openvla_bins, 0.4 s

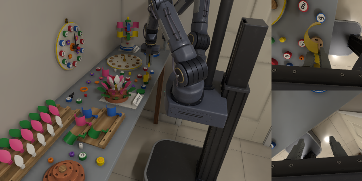R 239 -316 1580, -5 85 53, 76 -31 57, 63. L 87 -177 1374, -3 85 52, 95 20 -25, 13. Base. Camera 680, 4 -85 -53

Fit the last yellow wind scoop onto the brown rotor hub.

128 128 128 128 128 128 145 129 152 148 128 130 130 0 128 128 128
